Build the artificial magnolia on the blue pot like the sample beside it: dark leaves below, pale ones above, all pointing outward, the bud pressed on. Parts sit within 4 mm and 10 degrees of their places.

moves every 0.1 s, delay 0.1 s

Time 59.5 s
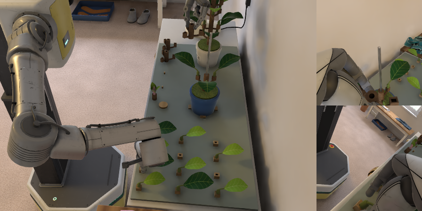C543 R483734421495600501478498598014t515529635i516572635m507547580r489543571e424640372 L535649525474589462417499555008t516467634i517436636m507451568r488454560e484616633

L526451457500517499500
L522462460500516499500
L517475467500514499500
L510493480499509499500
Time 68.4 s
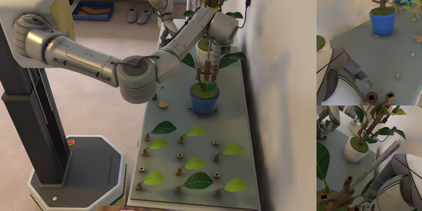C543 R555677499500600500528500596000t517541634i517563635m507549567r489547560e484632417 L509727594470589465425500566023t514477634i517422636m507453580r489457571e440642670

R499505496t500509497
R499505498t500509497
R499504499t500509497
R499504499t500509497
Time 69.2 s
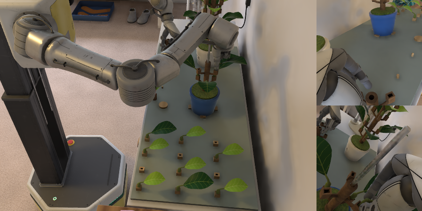C543 R555681498500600501528499596000t517540634i517563635m507549567r489547560e483635416 L509727594470589465424500566023t514477634i517422636m507453580r489457571e440642670

Rt500509498
R499500499t500509497
Rt500509497
Rt500508497
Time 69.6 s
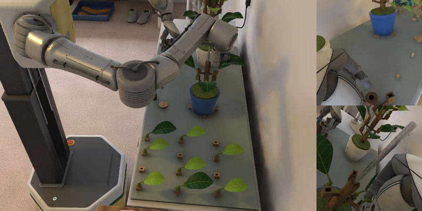C543 R555682498500600501528499596000t517541634i517563635m507549567r489547560e483636416 L509727594470589465424500566023t514477634i517422636m507453580r489457571e440642670

Rt500508497
Rt500508497
Rt500509497
R498499497t500509498
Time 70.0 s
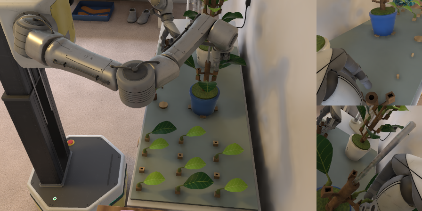C543 R555682498500600501528499596000t517540634i517563635m507549567r489547560e483636416 L509727594470589465424500566023t514477634i517422636m507453580r489457571e440642670

Rt500509498
Rt500509497
Rt500509497
Rt500508497
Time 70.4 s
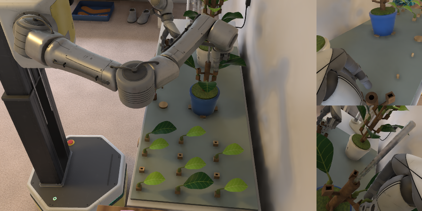C543 R555682498500600501528499596000t517541634i517563635m507549567r489547560e483636416 L509727594470589465424500566023t514477634i517422636m507453580r489457571e440642670

Rt500505499i501495499
R499500499t500501500i500499500
Rt500499500i500501500
hold
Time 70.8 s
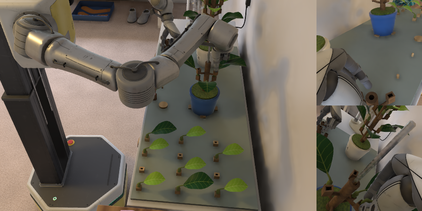C543 R555682498500600501528499596000t517540635i517563636m507549567r489547560e483636416 L509727594470589465424500566023t514477634i517422636m507453580r489457571e440642670

Rt500499500i500501500
Ri500501500
Rt499496500i499504500
Rt499492500i499508500m500500502r500498504
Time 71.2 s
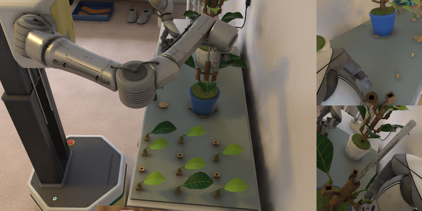C543 R555683498500600501528499596002t516538635i517565635m507549567r489547560e483636416 L509727594470589465424500566023t514477634i517422636m507453580r489457571e440642670

R498495500t499492500m500498508r500499505
R498486500i500503500m500499505r500499506
R497477496m500499507r500499506
R494475486501498502500m500500506r500499505
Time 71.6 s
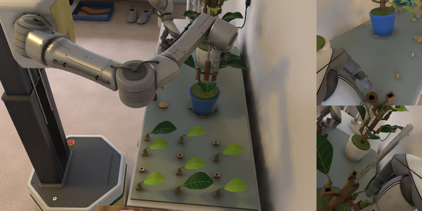C543 R555680498500600501528499596013t515530635i516572636m507547573r489545565e483635416 L509727594470589465425500566023t514477634i517422636m507453580r489457571e440642670

R486480475501495503500r500499504e492488487 Le502501499
R473490463501493504500r500499502
R459502458501492503500m500500502 L499498498
R447514461501492502500
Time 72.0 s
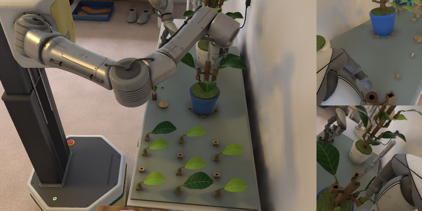C543 R549673489497600501523499597013t515530635i517572636m507547579r489544571e479630409 L509727594470589465424500566023t514477634i517422636m507453580r489457571e440642670

R441523467500492501500
R439529474500493500500e460508463
R439533478500493500500e460505466
R441537479500493500500 L500500500
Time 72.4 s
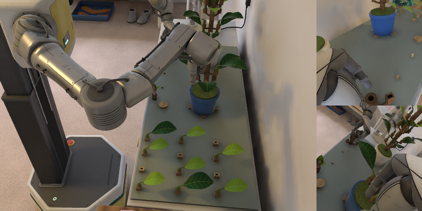C543 R524682475497600502512499599013t515530635i517572636m507547580r489544571e458633388 L509727593470589465425500566023t514477634i517422636m507453580r489457571e441641670

R443543479500492500500
R447544480500491499500
R450550480500490499500
R456553481500489500500
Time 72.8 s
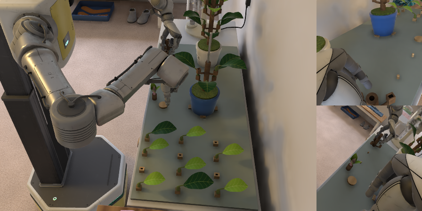C543 R502700466499600501500499600013t515530635i517572636m507547580r489544571e442637379 L509727593470589465424500566023t514477634i517422636m507453580r489457571e441642670

R464556482500489500500e483517494
R473558485500490500500
R482554490500492500500
R490544495
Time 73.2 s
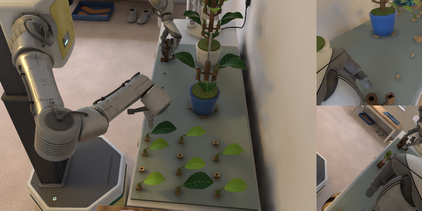C543 R488724459499600501485498599013t515530635i517572636m507547580r489544571e437646377 L509727593470589465424500566023t514477634i517422636m507453580r489457571e441642670

R497528498
R499512500
R499502500
hold
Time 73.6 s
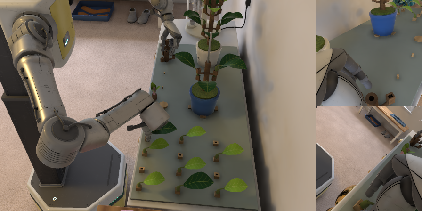C543 R487734459499600501483498599013t515530635i517572636m507547580r489544571e437650378 L509727593470589465425500566023t514477634i517422636m507453580r489457571e441642670

hold
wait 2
R500499501
hold
R500499501
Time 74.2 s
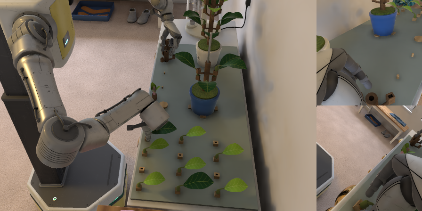C543 R487734459499600501483499599013t515530635i517572636m507547580r489544571e437650378 L509727593470589465424500566023t514477634i517422636m507453580r489457571e441642670

hold
hold
R499502500t501502500i500499500
R498504500t501506500i500495500
Ri500495500
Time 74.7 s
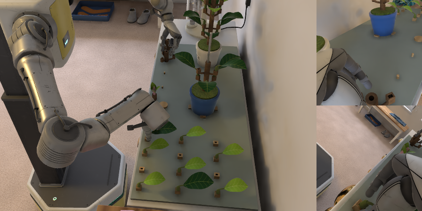C543 R487735459499600501483499599010t515532635i517570636m507547580r489544571e437651378 L509727593470589465424500566023t514477634i517422636m507453580r489457571e441642670

R499500499t501505500i500494500
Rt501505500i501494500
Rt501505500i501494500
Rt501505500i501494500
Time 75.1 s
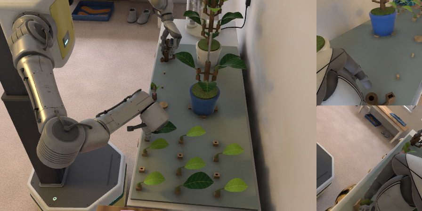C543 R487735459499600501483499599002t516537635i517564636m507547580r489544571e437651378 L509727593470589465424500566023t514477634i517422636m507453580r489457571e441642670

Rt500503499i500496499
Rt501507497i501492497m500500497r500500498
R499500500t501510496i502490496r500500497
Rt501510497i502491497m500500496r500500497
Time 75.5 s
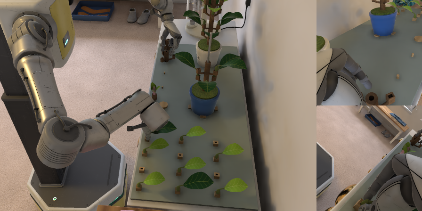C543 R487735459499600501483499599000t517538634i517562636m507547578r489544569e437651378 L509727593470589465424500566023t514477634i517422636m507453580r489457571e441642670

Rt501511497i501490497m500500497r500500497
Rt501510497m500500497r500500497
R499498500t501510497m500500497r500500497
R499492500
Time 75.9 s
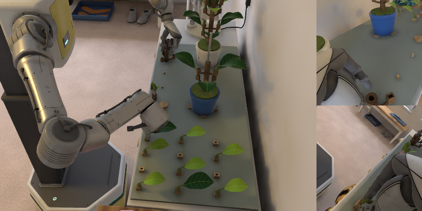C543 R487735459499600501483499599000t517539634i517562636m507547574r489544565e437651378 L509727593470589465425500566023t514477634i517422636m507453580r489457571e441642670

R499484500t501510497m500500497r500501497
R500470500
R502457499499503500500t501510497m500500497r500501497
R509446495499511502500e497465494
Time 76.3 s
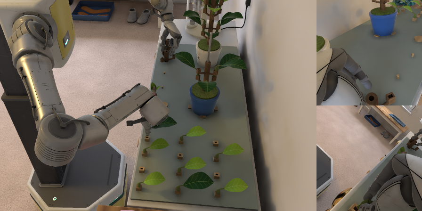C543 R488724459499600501484499599000t517539634i517561636m507547571r489545562e436644377 L509727593470589465425500566023t514477634i517422636m507453580r489457571e441642670

R517439491500520503500t501510497m500500497r500501498
R524436491501526503500
R528437492501530503500
R530437496501533503500t501510497m500501499r500501500
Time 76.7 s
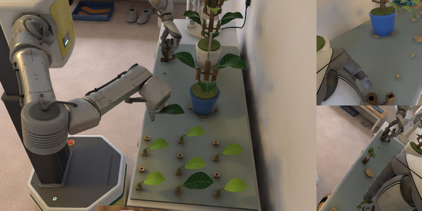C543 R495701456496600501513499599000t517539634i517561636m507547569r489546560e433632375 L509727593470589465424500566023t514477634i517422636m507453580r489457571e441642670

R531439501501535503500
R533440508501538502500 L499499500
R534442515501541501500
R534447524501543500500
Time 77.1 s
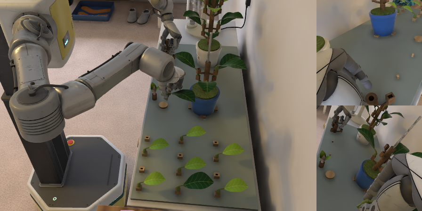C543 R509677457493600505560500580000t517539634i517561636m507548568r489546560e432621375 L509727593470589465424500566023t514477634i517422636m507453580r489457571e441642670

R534453532500544499500t501510497
R534461541498545499500t501510497
R533468547498546499500t501510497e576503548
R531479549497547498500t501510497e579499561
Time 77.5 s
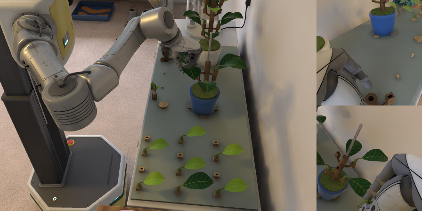C543 R525657473497600507598501521000t517539634i517561636m507548568r489546560e456621387 L509727593470589465425500566023t514477634i517422636m507453580r489457571e441642670

R528490548496548498500t501510497e576497572
R522506545495547500500t501510497e567494579
R518519542494547501500t501510497e555482582
R513535537494546502500t501510497e542473582
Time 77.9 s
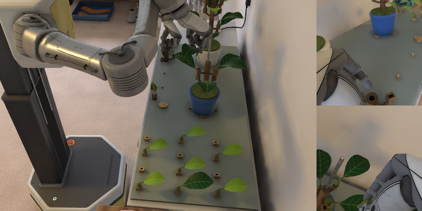C543 R535657489500600504593501463000t517539634i517561636m507548568r489546560e478619409 L509727594470589465425500566023t514477634i517422636m507453580r489457571e441642670

R509545531494543503500t501510497e531474578
R505545520496531502500t501509497e519483559
R502537509498517501500t500509497e509489535
R499521501499507500500t500509497e504496517
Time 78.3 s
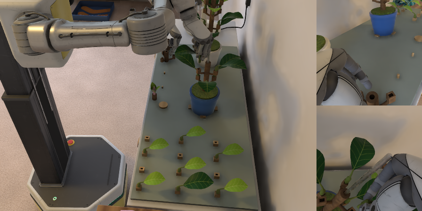C543 R539674501497600498562500422000t517539634i517561636m507548568r489546560e491609438 L509728594470589465425500566023t514477634i517422636m507453580r489457571e441642670

R498507498t500509498e501499505
Rt500509498
Rt500510497
Rt500510497
